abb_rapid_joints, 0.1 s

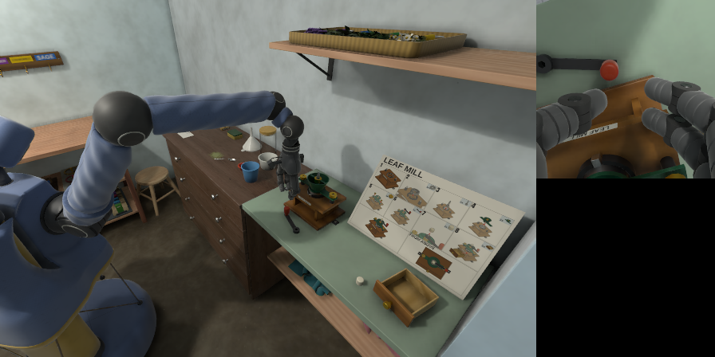R joints 15 143 -48 86 -67 53 41, 280 -955 110, 5 2 -100, 89 46 5, 32, tips 0 -28 176, 15 26 178, -15 27 178. Torso joints 272. Base. Camera -509 -1015 699, 82 14 -56, 16 -99 -2
MoveAbsJ [15.3,142.6,-47.8,86.3,-66.8,53.3,41.1], vmax, fine, tool0;
g_MoveTo 32.2;
Set_thumb [0.0,-28.4,176.2];
Set_index [15.2,26.1,178.0];
Set_middle [-15.2,26.6,178.1];
Set_torso [271.6];
Set_base [0.0,0.0,0.0];

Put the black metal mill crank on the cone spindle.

MoveAbsJ [18.5,140.9,-49.5,88.5,-67.5,50.2,27.5], vmax, fine, tool0;
g_MoveTo 32.5;
Set_thumb [0.0,-28.4,176.1];
Set_index [15.2,26.5,178.4];
Set_middle [-15.2,27.0,178.1];
Set_torso [272.9];
